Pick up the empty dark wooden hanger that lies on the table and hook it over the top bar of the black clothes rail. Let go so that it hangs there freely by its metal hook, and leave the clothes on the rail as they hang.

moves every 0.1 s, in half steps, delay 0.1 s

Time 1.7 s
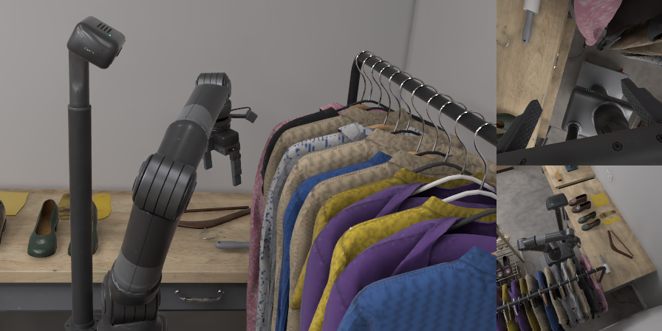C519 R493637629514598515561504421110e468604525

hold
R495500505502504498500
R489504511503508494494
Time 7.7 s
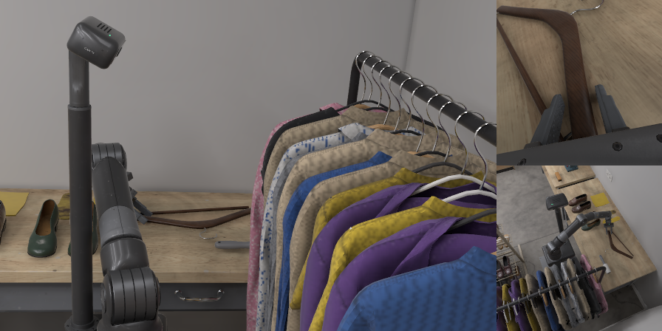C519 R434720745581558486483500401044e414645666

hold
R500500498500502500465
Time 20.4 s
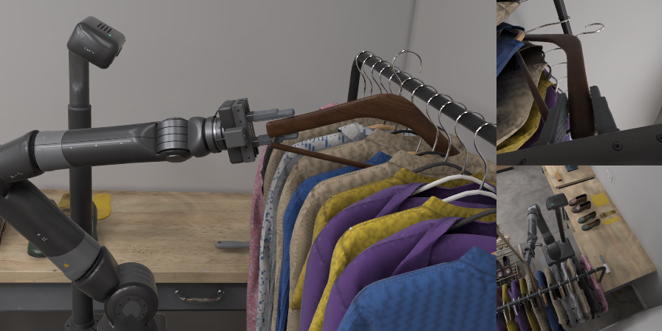C519 R526574532594474477473404499031e375617559

R539516506
R533518504
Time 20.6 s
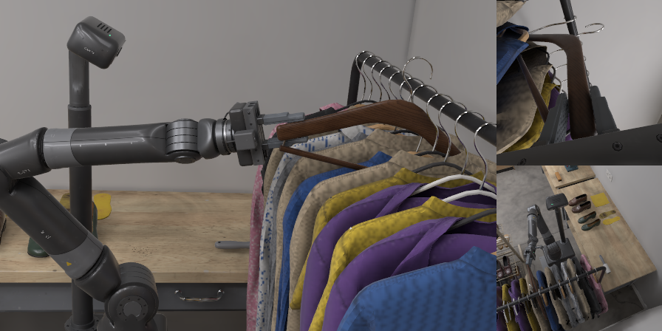C519 R529575532594475477474403499031e378614558

R525520503
R520520502
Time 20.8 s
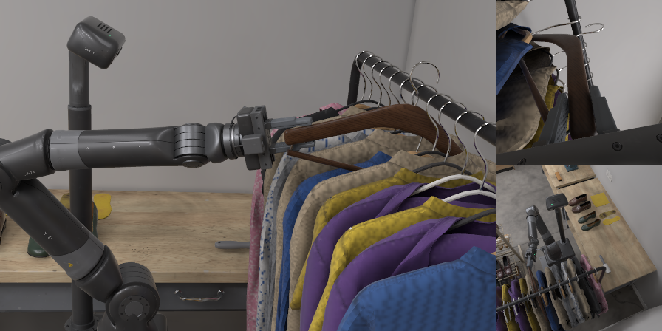C519 R534577533594475477474403499031e380613555

R519522504
R517522504
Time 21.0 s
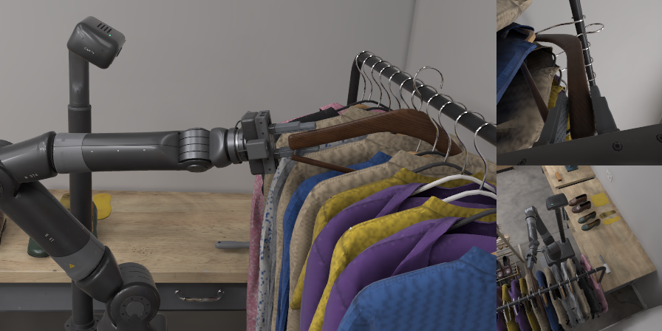C519 R536579533594475477474403499031e382612552

R514522502
R514522500
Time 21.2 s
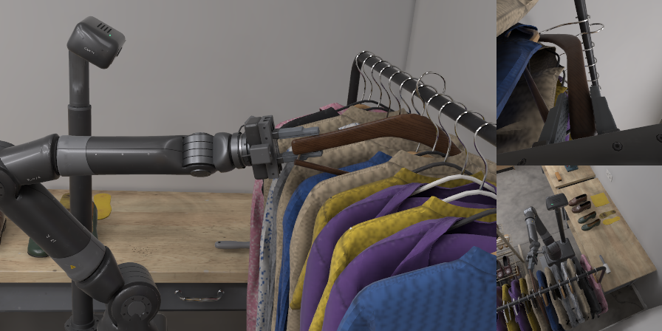C519 R537581534594475477474404499031e383612549

R512524501
R508524501
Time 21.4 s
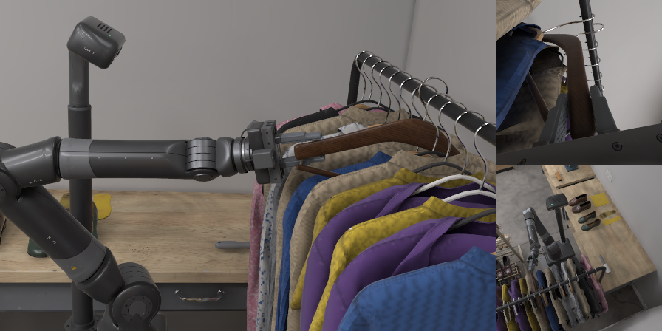C519 R539584534594475477474403499031e384612547

R504520502
R502518502
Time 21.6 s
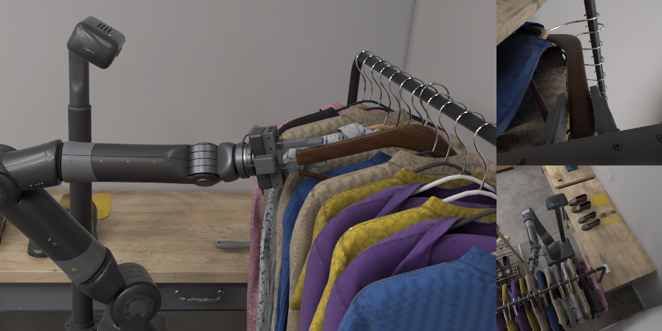C519 R539587534594475477474403499031e385613545

R502510500
hold
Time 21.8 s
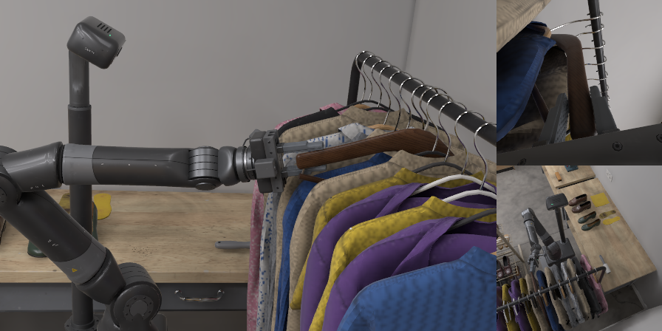C519 R540589534594475477474403499031e385613544

hold
hold
R500498500500500500513
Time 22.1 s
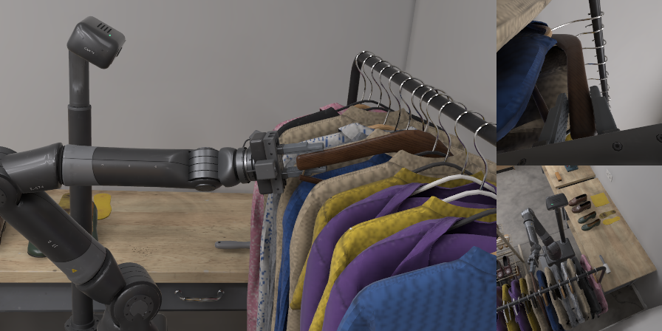C519 R540589534594475477474403499031e385613543

hold
hold
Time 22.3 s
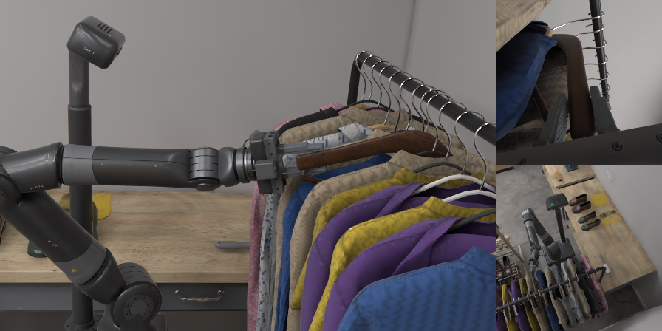C519 R540589534594476477475403499031e385613544

hold
hold
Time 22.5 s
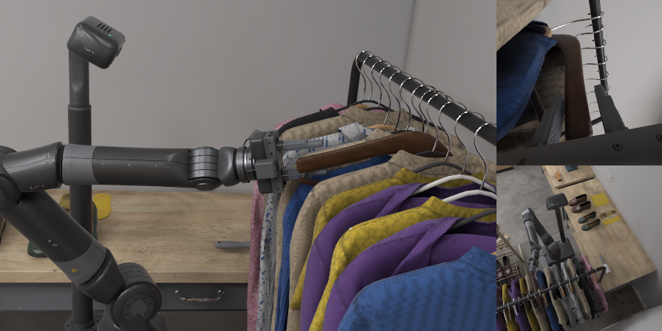C519 R540589534594475477474403499044e385613544

hold
R500506500
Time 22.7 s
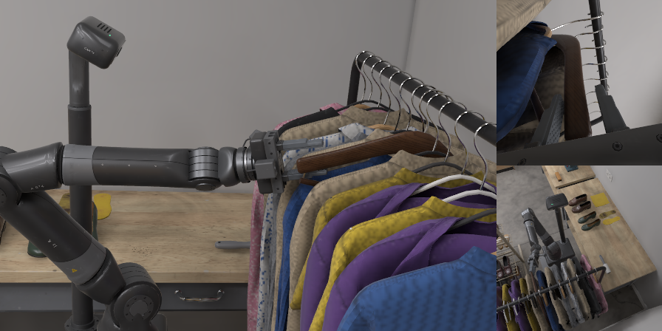C519 R540589534594475477474403499044e385613543

R498518500
R496528502
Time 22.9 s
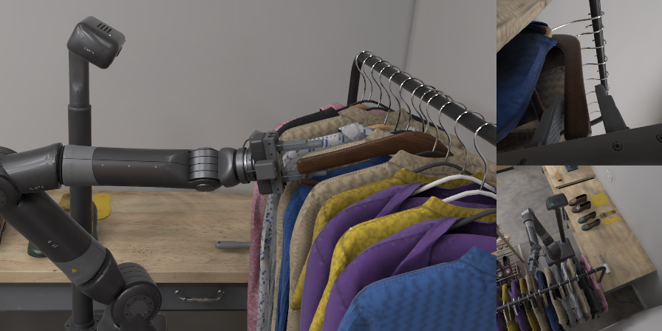C519 R540589534594475477474403499044e385613543

R494534503
R485530506
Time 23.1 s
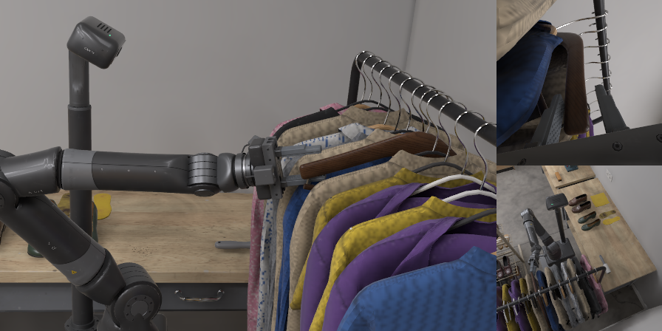C519 R539592534594475477474403499044e385614542

R467522514
R450512520500500500503
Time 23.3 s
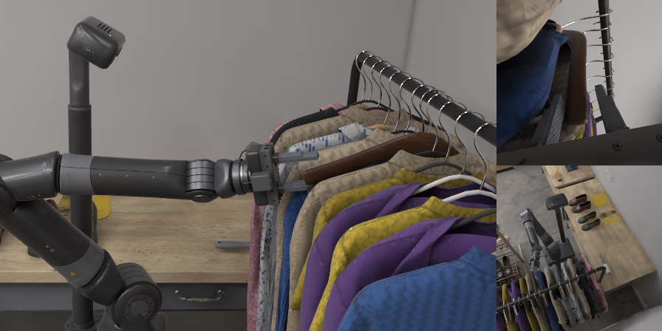C519 R538595535594475477474403499044e384616540

R440508523
R429500526500500502516
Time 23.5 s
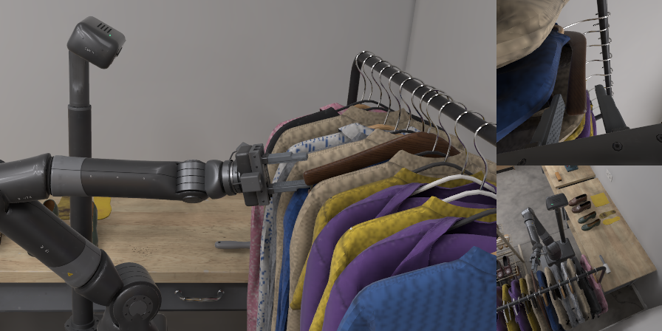C519 R534596536594475477474403499044e379618543

R417492530
R411488531500500500528
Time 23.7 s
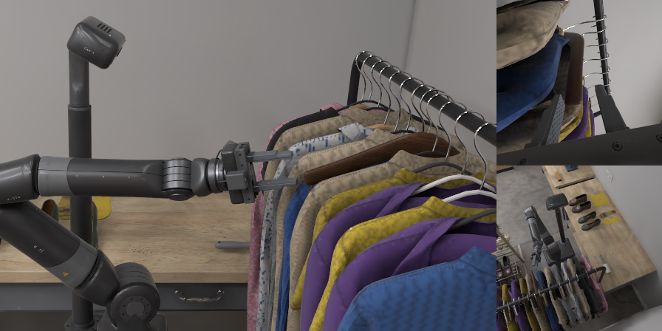C519 R525596540594475477474403499045e372622549

R415486528
R430488522500500500519
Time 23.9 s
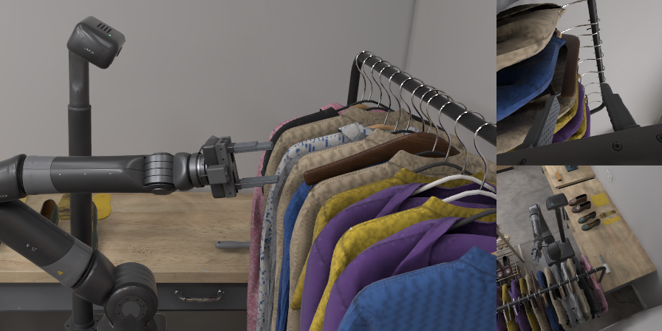C519 R518596542594475477474403499058e364628559

R450490516
R471494509
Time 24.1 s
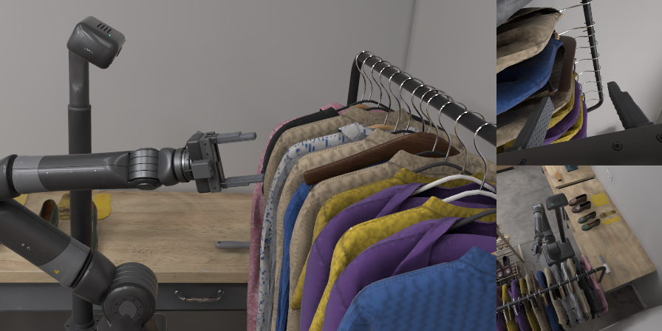C519 R509594545594475477474403499077e359633570

hold
hold
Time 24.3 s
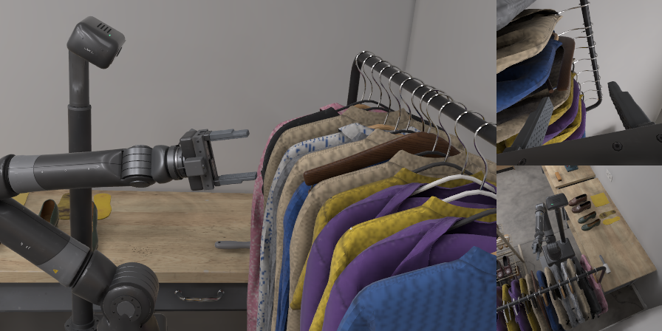C519 R507594546594475477474403499077e357635575

hold
hold
